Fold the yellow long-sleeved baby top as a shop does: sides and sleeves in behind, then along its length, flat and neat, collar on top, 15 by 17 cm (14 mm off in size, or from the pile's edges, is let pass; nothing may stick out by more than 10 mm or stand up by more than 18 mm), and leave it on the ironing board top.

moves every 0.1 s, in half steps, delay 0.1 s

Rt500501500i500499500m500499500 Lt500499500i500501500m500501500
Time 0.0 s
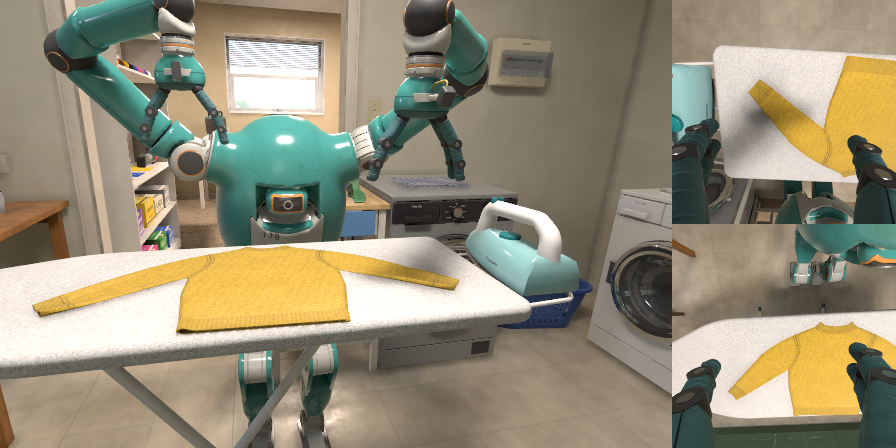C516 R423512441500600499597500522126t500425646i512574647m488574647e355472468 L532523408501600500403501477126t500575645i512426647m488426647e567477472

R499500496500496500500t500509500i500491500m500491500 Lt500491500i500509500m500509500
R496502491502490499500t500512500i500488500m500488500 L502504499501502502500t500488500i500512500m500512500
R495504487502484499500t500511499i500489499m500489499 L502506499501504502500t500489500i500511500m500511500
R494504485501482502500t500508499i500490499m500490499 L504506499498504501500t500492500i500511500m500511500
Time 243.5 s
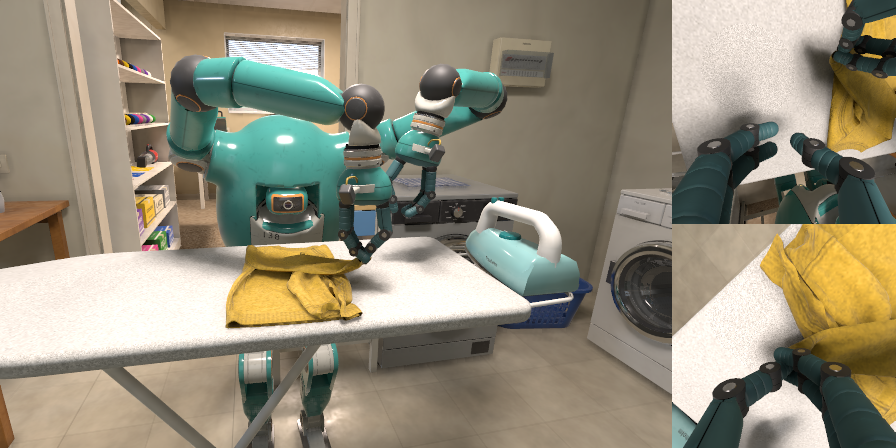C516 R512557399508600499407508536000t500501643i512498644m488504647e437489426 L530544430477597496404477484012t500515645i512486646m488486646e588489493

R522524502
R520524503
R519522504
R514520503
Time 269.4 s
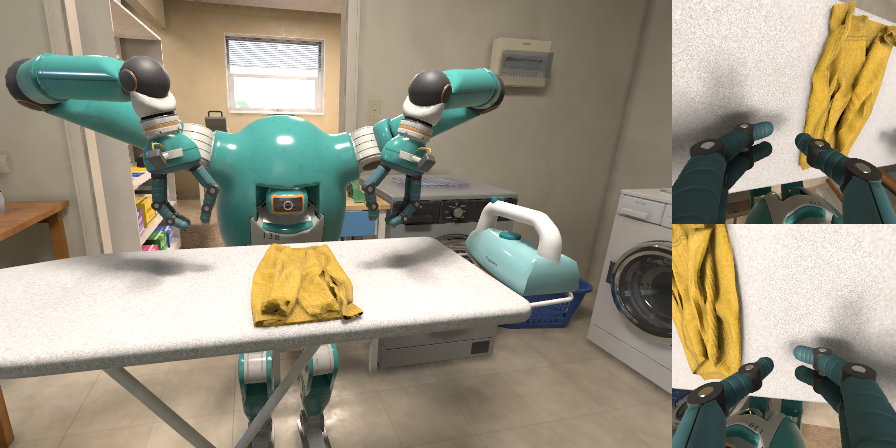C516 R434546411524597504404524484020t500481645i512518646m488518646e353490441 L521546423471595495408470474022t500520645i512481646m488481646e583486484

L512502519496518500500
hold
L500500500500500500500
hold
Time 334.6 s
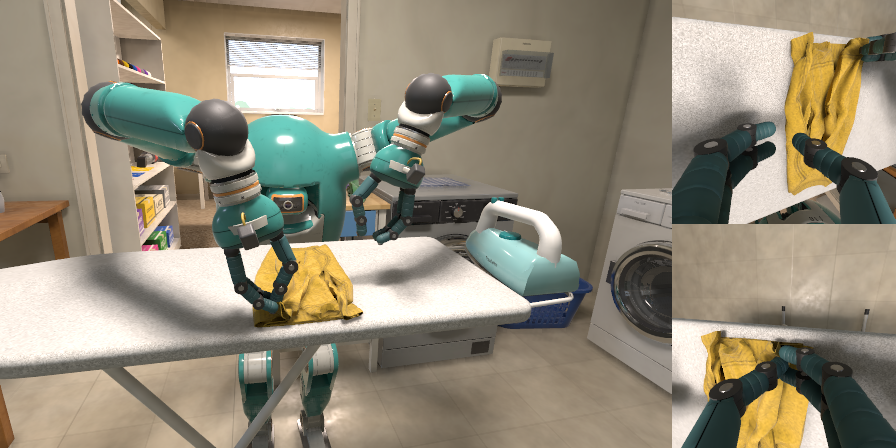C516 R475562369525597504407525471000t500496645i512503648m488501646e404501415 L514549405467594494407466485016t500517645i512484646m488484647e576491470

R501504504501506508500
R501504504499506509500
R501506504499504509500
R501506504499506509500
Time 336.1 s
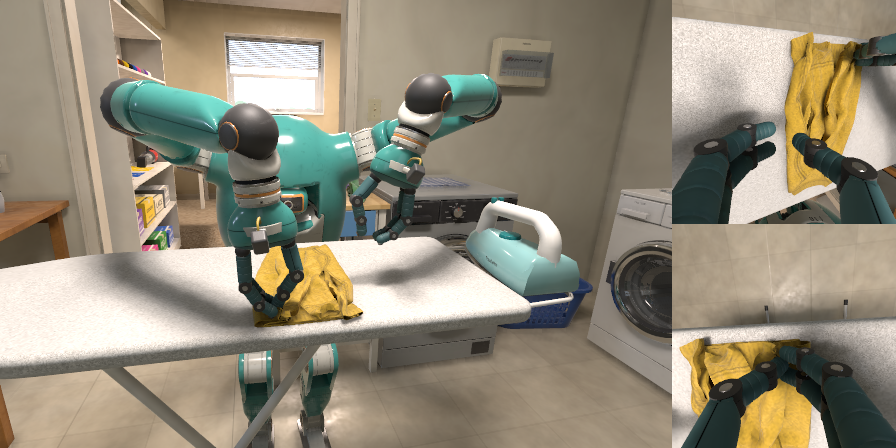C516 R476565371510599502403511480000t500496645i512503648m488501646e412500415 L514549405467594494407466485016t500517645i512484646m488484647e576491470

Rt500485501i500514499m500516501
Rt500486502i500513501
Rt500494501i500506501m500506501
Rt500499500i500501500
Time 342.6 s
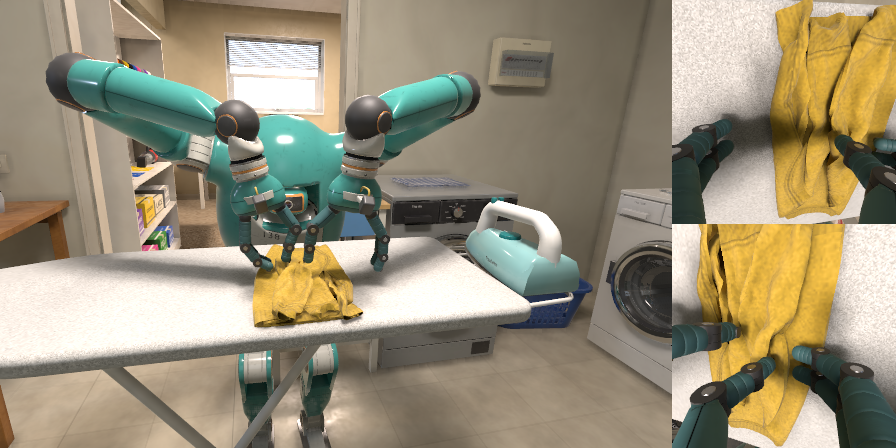C516 R472561405524597504408524470016t500483645i512516647m488516647e387490422 L502561403488599503402488484105t500561646i512439647m488440646e559490456

R500508500 L497508499
R500508500 L497506499
hold
hold
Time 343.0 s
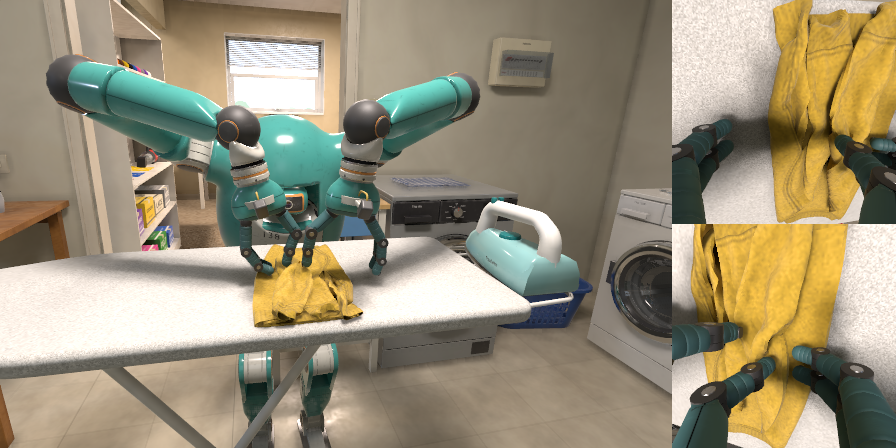C516 R472563405524597504408524470016t500483645i512516647m488516647e387490421 L502562403488599503402488484105t500561646i512439647m488440646e558490456

hold
L500502500
L500506500
R500502500 L500508500
L500508500
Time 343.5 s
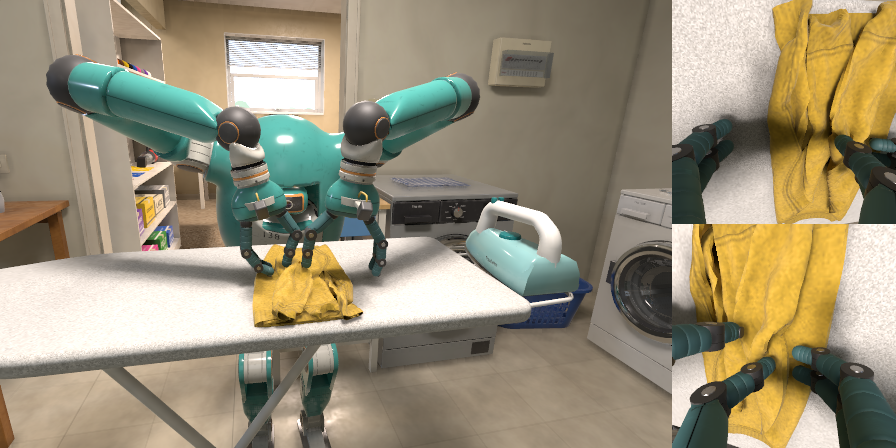C516 R472564405524597504408524470016t500483645i512516647m488516647e387491421 L501563403487599503402488484105t500561646i512439647m488440646e558491456

R500504500 L500508500
L500510500
L500508500
L500506500
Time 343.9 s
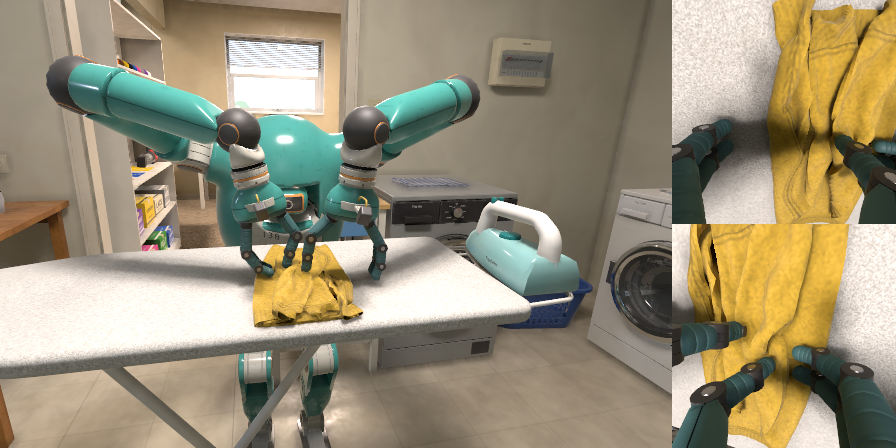C516 R472564405524597504408524470016t500483645i512516647m488516647e387491421 L501565403487599503402488484105t500561646i512439647m488440646e558491455

R500500500
hold
hold
Rt500505500i500495500m500495500
R498500501
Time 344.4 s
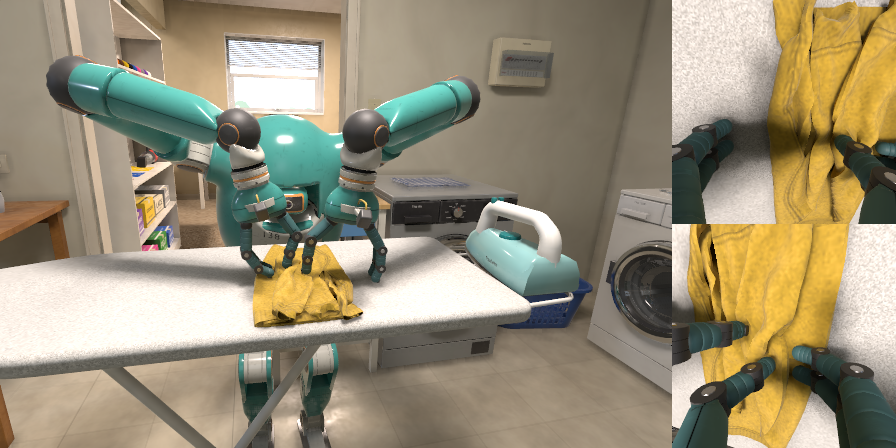C516 R472564405524597504408524470016t500483645i512516647m488516647e387491421 L501566403488599503402488484105t500561646i512439647m488440646e559492455

R496502500t500505500i500495500m500494500 L500500500
Rt500505500i500495500m500494500
R497500499t500505500i500495500m500494500
R497500499t500505500i500495500m500494500
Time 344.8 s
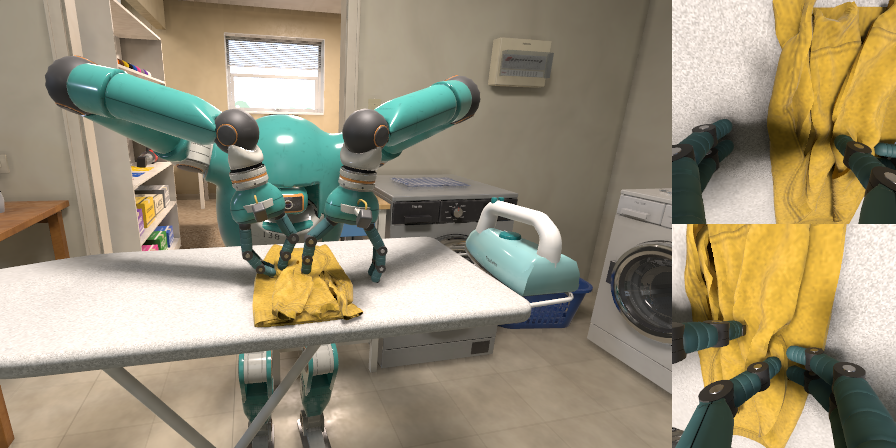C516 R471565405524597504408524470003t500489646i512510647m488509647e387491421 L501566403488599503402488484105t500561646i512439647m488440646e559492455

R497500499t500505500i500495500m500494500
R497500499t500505500i500494500m500494500
R498500501t500506500i500494500
Rt500507497i500495498m500493497
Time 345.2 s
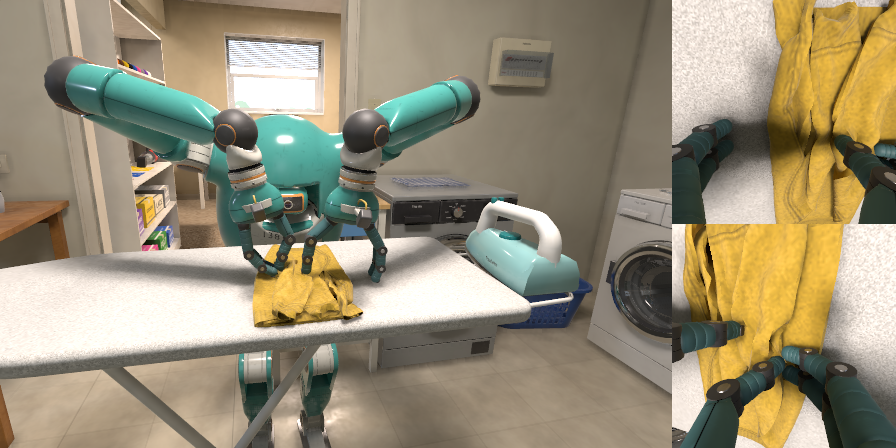C516 R471565405524597504408524470000t500493647i512506648m488505648e386491421 L501566403487599503402488484105t500561646i512439647m488440646e559492455

Rt500518490i500486493m500484492
Rt500527483i500478488m500477487
Rt500530481i500476487m500475486
Rt500528482
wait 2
R499498498
R497496499
hold
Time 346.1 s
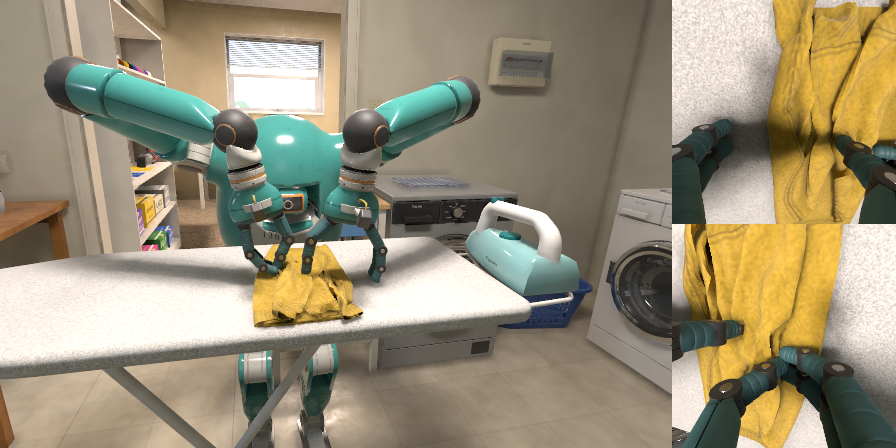C516 R471564405524597504408524470000t500496645i512503647m488502647e386491421 L501566403487599503402488484105t500561646i512439647m488440646e559492455

R498496501
R496496500
R496498500
R494500500
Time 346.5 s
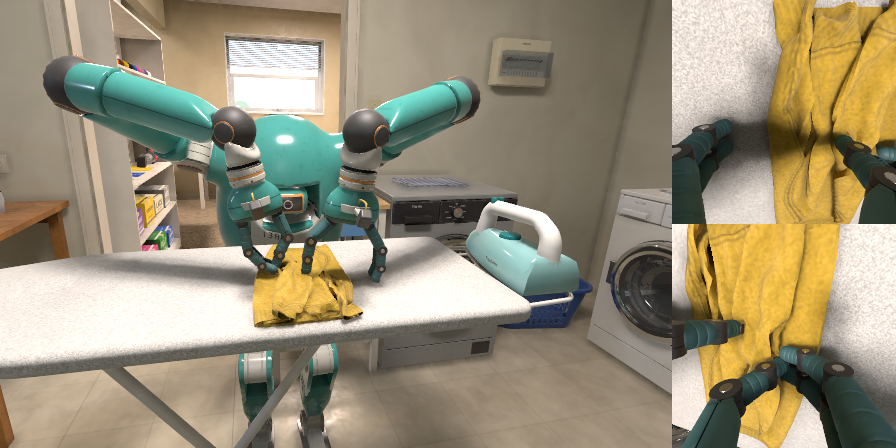C516 R470564405524597504408524470000t500496645i512503647m488502647e386491421 L501566403487599503402488484105t500561646i512439647m488440646e559492455

R494500500
R492502501
R492502501
R492502501
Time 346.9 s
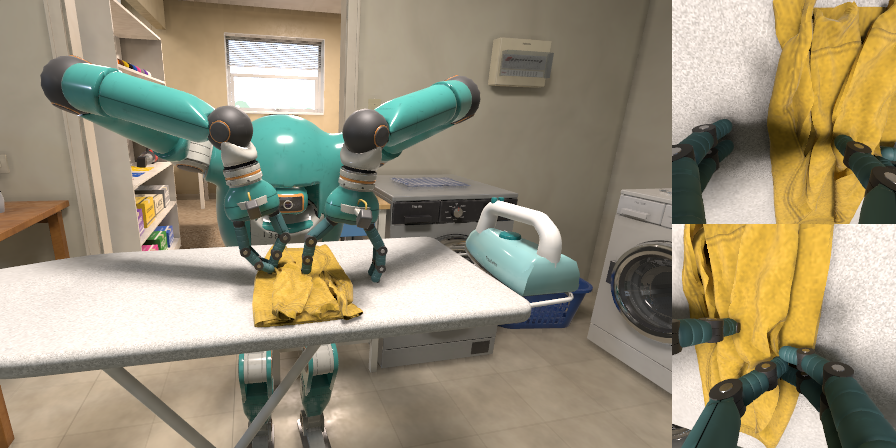C516 R469564405524597504408524470000t500496645i512503647m488502647e384491422 L501566403487599503402488484105t500561646i512439647m488440646e559492455

R494500500
hold
hold
hold
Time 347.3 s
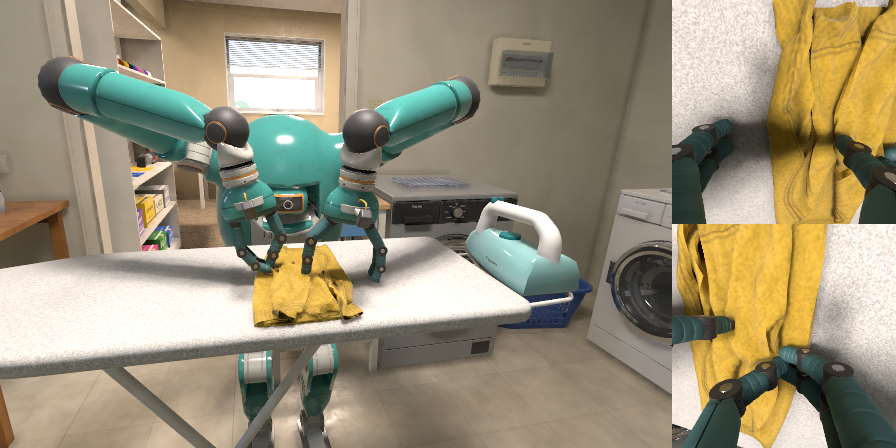C516 R467564405524597504408524470000t500496645i512503647m488502647e383491422 L501566403487599503402488484105t500561646i512439647m488440646e559492455

R497502499t500524485i500481489m500480488
R496502500t500510493i500493495m500493494
R493500498t500493499i500508499m500509499
R493498498t500486501i500513500m500514500
R495496498t500485501i500514500m500515500
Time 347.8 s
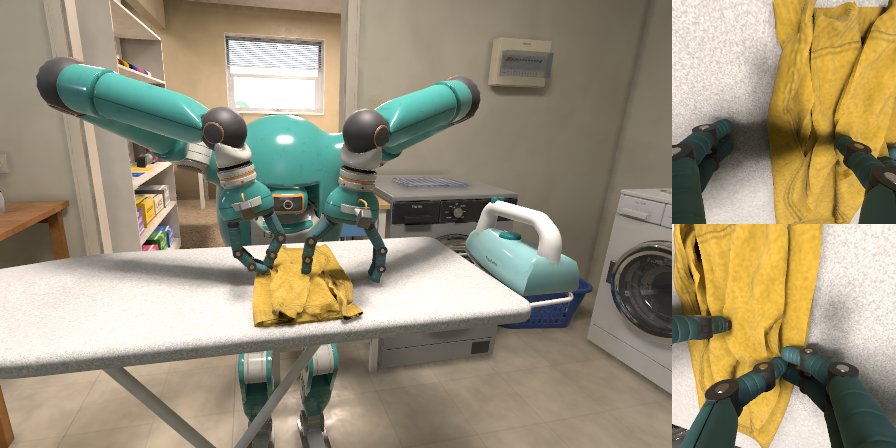C516 R466564405524597504408524470000t500493644i512507646m488507646e382491422 L501566403487599503402488484105t500561646i512439647m488440646e559492455

R495496498i500509500m500509500
R495496498t500497500i500503500m500503500
R496496500
Rt500501500
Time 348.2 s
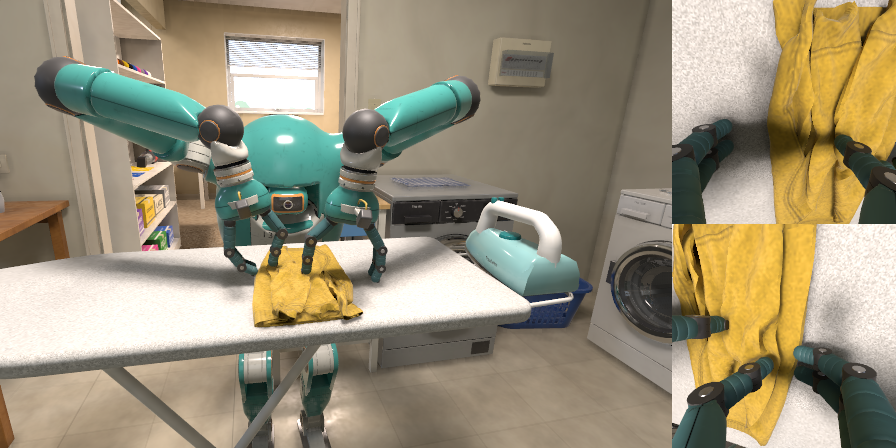C516 R465563404524597504408524470020t500481645i512518646m488518646e381491423 L501566403487599503402488484105t500561646i512439647m488440646e559492455

Rt500501500
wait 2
R497496499502500499500t500491500i500509500m500509500 L500494500499500503500t500497500i500501500m500502500
R497492499501502497500t500489500i500511500m500511500 L500488500498500505500t500491501i500505501m500507501
R497488499501504497500i500509500m500509500 L503486501498500507500t500497500i500501500m500503500
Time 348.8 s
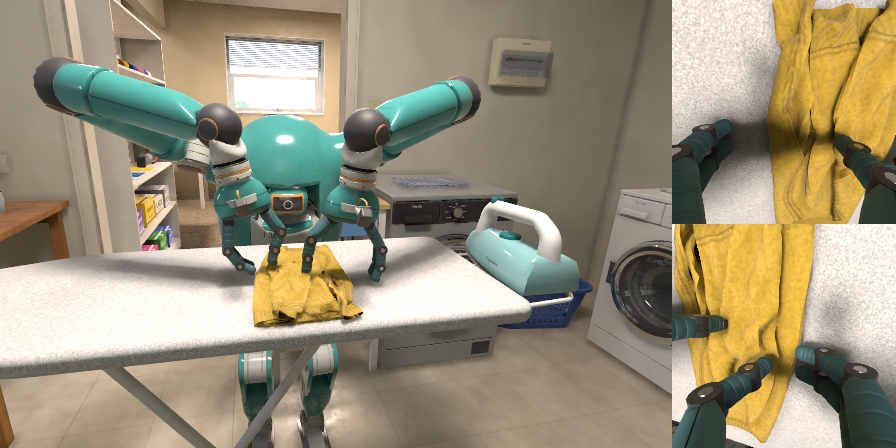C516 R465563404524597504408524470022t500480646i512519646m488519647e381491423 L501565403487599503402487484104t500561646i512440647m488440646e559492455

R498488501501504497500 L503484501498500507500t500492501i500506501m500506501
R497488499502504495500 L503484501497500508500t500502500i500500499m500501500
R495486498502504495500e488492509 L503482501497500508500t500504499m500497500
R493486498503504497500 L504480500498500507500
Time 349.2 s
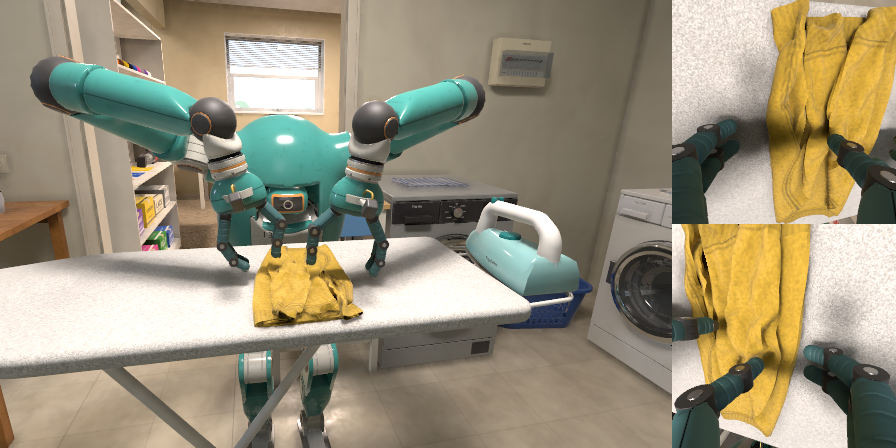C516 R464560404528596505408528473040t500471645i512528646m488528647e379491424 L502562403481598501403481484094t500555647i512444647m488446647e562491457

R493486498501504497500 L504480500498500507500
R492488497501504497500 L506482500498500505500
R491488493501504497500 L509484501498500505500
R491490488503504497500 L513484501498500507500
